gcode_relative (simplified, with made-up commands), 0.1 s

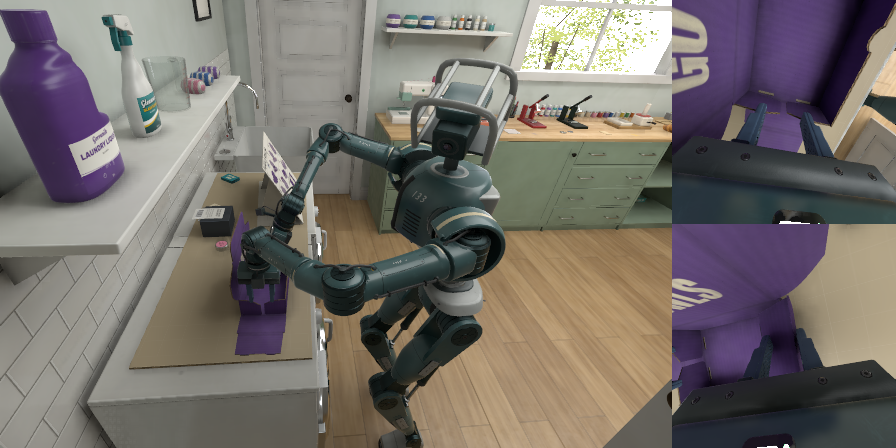R 553 -100 926, 46 14 -88, 1 -99 -15, 34. L 546 105 935, 2 -1 -100, -100 1 -2, 48. Base. Camera 415 829 1671, -9 -83 -55, -100 8 4

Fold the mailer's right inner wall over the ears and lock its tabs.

T1 G91 G1 X1.7 Y-0.4 Z-2.4 A-2.5 B-2.5 C-0.1 S30.1
T2 G91 G1 X0.0 Y0.0 Z0.0 A0.0 B0.0 C0.0 S49.8
